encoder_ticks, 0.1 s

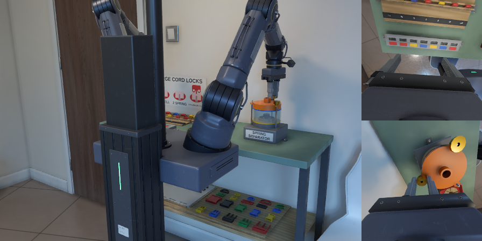R joints -17 32 -13 83 -14 68 115, 519 -195 174, 0 0 -100, -97 24 0, 27. L joints 11 0 -16 106 -19 66 -20, 332 415 197, 0 0 -100, 0 -100 0, 110. Torso joints 480. Base. Camera -914 -741 442, 78 57 -24, 58 -81 -2
1857,2418,1897,2994,1888,2816,3358,27,2173,2053,1869,3250,1826,2798,1821,110,480,0,0,2048

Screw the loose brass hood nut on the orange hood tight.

1808,2425,1823,2994,1932,2812,3644,37,2173,2053,1869,3250,1827,2798,1821,110,480,0,0,2048
